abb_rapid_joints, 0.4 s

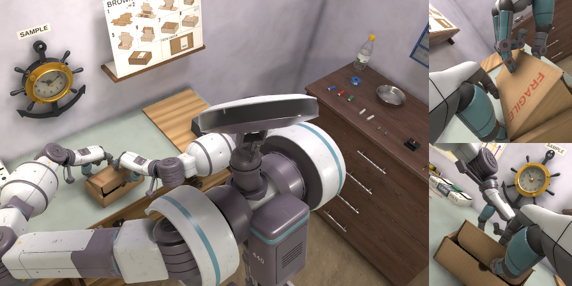R joints 65 36 -86 124 -13 -70 78, 586 66 101, 44 16 -88, 83 29 47, 19, tips 22 32 154, 22 87 156, 9 54 92. L joints 79 47 -83 88 -58 43 109, 682 107 53, 3 -27 -96, -8 96 -27, 38, tips 22 -18 153, 21 -98 154, 9 -54 92. Torso joints 517. Base. Camera -292 508 1367, 47 -49 -74, -63 -77 11
T_ROB_R: MoveAbsJ [65.0,35.8,-85.8,124.4,-13.0,-70.1,78.5], vmax, fine, tool0;
T_ROB_R: g_MoveTo 18.5;
T_ROB_R: Set_thumb [21.7,31.6,154.1];
T_ROB_R: Set_index [22.4,87.1,155.7];
T_ROB_R: Set_middle [8.7,54.0,92.5];
T_ROB_L: MoveAbsJ [78.7,47.3,-83.4,88.3,-58.4,43.3,108.9], vmax, fine, tool0;
T_ROB_L: g_MoveTo 38.0;
T_ROB_L: Set_thumb [21.7,-17.6,153.2];
T_ROB_L: Set_index [21.3,-98.1,154.2];
T_ROB_L: Set_middle [8.6,-53.9,92.4];
Set_torso [517.2];
Set_base [0.0,0.0,0.0];

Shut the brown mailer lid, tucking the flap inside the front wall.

T_ROB_R: MoveAbsJ [65.8,35.6,-85.5,124.4,-9.2,-70.9,77.3], vmax, fine, tool0;
T_ROB_R: g_MoveTo 3.5;
T_ROB_R: Set_thumb [20.8,35.6,152.6];
T_ROB_R: Set_index [23.2,79.0,154.4];
T_ROB_R: Set_middle [8.7,53.9,92.5];
T_ROB_L: MoveAbsJ [78.8,47.4,-83.4,88.5,-58.5,43.3,109.0], vmax, fine, tool0;
T_ROB_L: g_MoveTo 37.6;
T_ROB_L: Set_thumb [22.9,-18.1,153.3];
T_ROB_L: Set_index [21.5,-98.3,154.1];
T_ROB_L: Set_middle [8.6,-54.1,92.3];
